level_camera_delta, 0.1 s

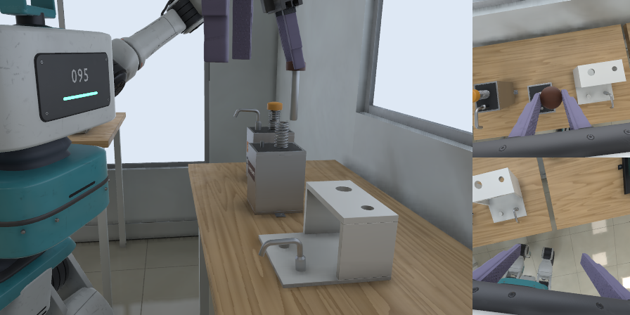R -6 2 507, 0 100 0, -20 0 -98, 128. L 135 30 983, 26 97 4, 16 0 -99, 44. Base. Camera 1159, 0 25 97, 100 -2 0

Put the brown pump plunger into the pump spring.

R500500500500500500500 L486501535500500500490 B500500500
